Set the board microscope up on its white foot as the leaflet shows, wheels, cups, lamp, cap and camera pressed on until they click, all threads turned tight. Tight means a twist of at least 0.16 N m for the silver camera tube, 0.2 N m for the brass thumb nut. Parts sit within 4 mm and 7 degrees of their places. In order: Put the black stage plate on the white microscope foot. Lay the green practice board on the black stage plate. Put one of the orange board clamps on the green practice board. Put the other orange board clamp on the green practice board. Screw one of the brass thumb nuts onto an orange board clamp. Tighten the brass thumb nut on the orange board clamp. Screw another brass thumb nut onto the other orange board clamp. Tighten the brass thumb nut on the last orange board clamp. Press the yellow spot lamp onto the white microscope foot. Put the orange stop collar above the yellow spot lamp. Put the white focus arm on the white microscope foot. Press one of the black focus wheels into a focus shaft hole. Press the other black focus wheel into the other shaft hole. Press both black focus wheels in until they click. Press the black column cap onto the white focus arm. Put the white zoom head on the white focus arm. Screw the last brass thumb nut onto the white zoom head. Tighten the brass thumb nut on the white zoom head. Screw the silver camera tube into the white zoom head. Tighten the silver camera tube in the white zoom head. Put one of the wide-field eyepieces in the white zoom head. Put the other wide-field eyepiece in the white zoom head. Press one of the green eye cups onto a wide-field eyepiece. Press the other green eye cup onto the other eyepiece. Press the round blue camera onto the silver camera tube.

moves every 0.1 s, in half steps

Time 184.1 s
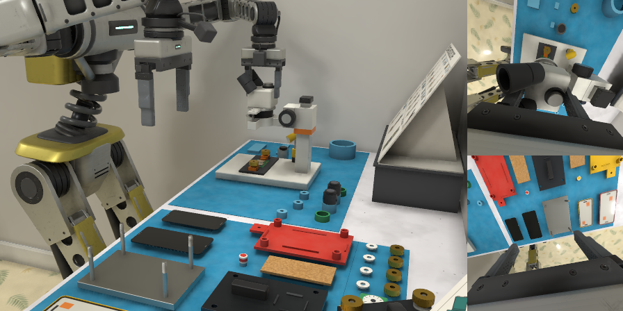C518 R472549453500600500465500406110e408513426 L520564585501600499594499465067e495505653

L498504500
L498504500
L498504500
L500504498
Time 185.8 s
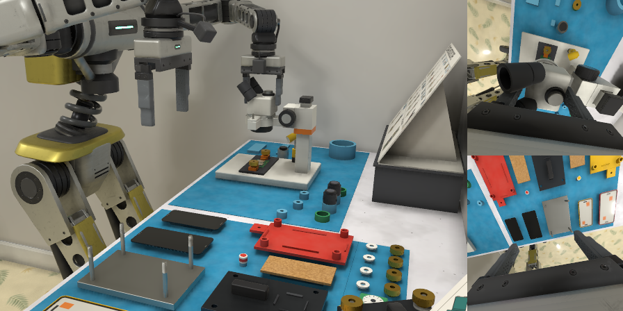C518 R472549453500600500465500406110e408513426 L520569585501600499594498465077e496507653

L500482500
L500466500
L500458502
L500454502
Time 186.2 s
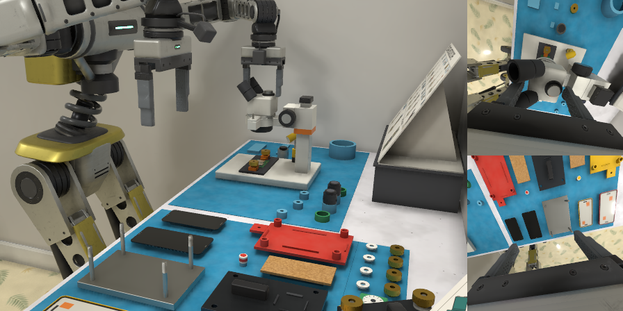C518 R472549453500600500465500406110e408513426 L520563585501600499594498465077e495505654

L500454500
L500454500
L500454502
L505456509
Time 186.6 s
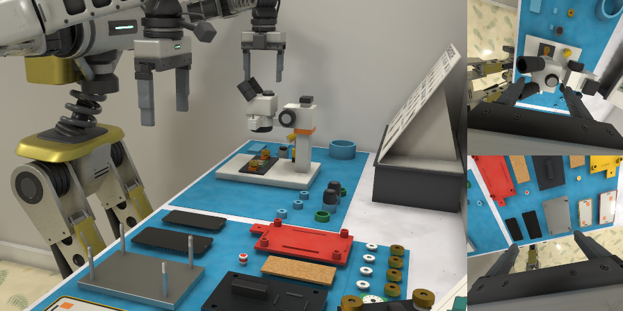C518 R472549453500600500465500406110e408513426 L520552586501600499594498465077e495503654

L517468523502500500500
L531484539502500500460
L541504553504500499460
L546522559506500499460
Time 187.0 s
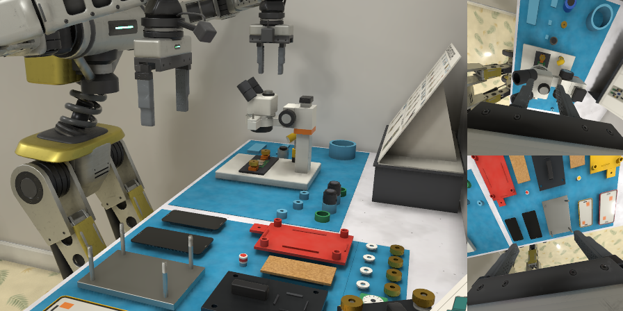C518 R472549453500600500465500406110e408513426 L527550594502600501594499465037e492504656

L549538566509500497489
L556548573509500497500e483516520
L562560582511500496500e488518514
L568570585513500494500e493518509
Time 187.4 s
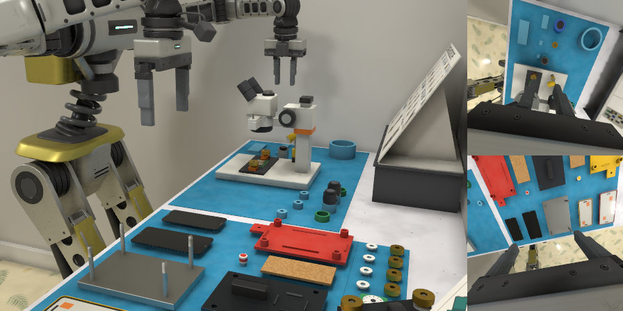C518 R472549453500600500465500406110e408513426 L539561611504600508594499465033e490508660

L561588578513500496500e497520506
L551604566513500496500e507522497
L537620550513500494500e516522488
L527626532513500494500
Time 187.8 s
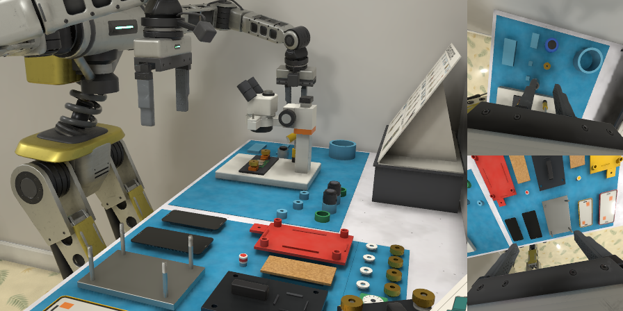C518 R472549453500600500465500406110e407513426 L549584624506598518594500465033e491512659

L517624521511500496500
L510614514507500497500
L505592507505500497500
L503568505
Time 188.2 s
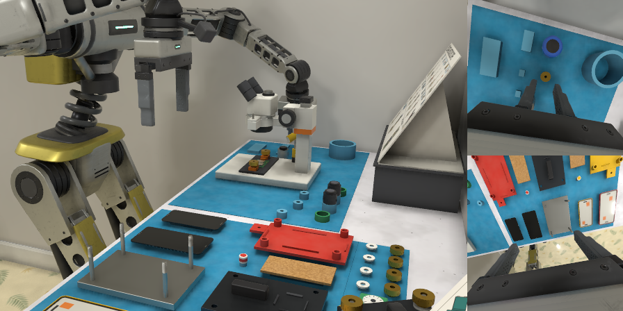C518 R472549453500600500465500406110e407513426 L551604627508597523594500465033e496518654

L503548505
L503534505
L502518502
hold
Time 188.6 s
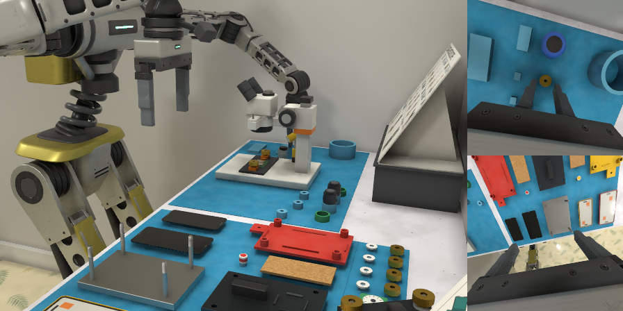C518 R472549453500600500465500406110e407513426 L551612628509597523594500465033e498521652

hold
L502508502
L503520505
L503526507e507506491
L503524507e505504493
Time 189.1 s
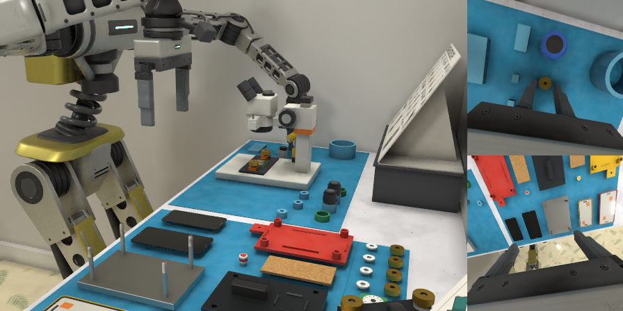C518 R472549453500600500465500406110e408513426 L552615629509597523594500465033e498522651

L501518504498500500500e503504496
L500512502498500500486
hold
L500500500
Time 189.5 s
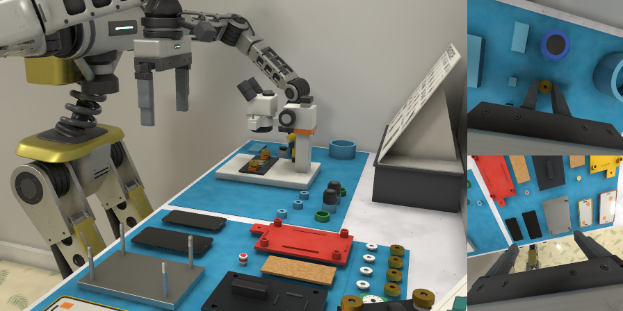C518 R472549453500600500465500406110e408513426 L552618629509597522594499465024e499523650

hold
hold
L500478500
L498452498
L497418493
